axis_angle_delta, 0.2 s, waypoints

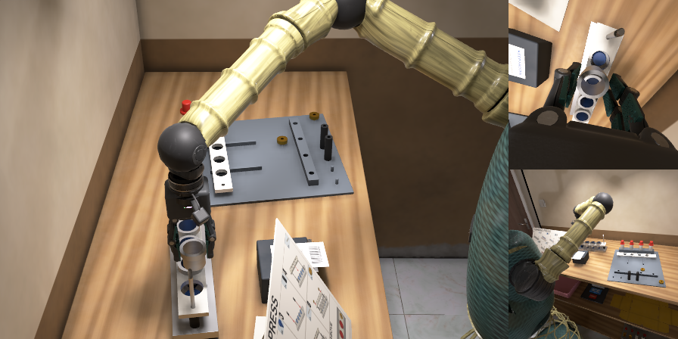R 702 220 164, -1 -1 -100, 88 47 -1, 51. Base. Camera 200 1129 1088, 31 -75 -59, -93 -37 -2

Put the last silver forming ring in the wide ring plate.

position: 0.1 1.5 -1.3; rotation: 0.41 -0.42 0.81 1.4; gripper: 4.1
base: 0.0 0.0 0.0
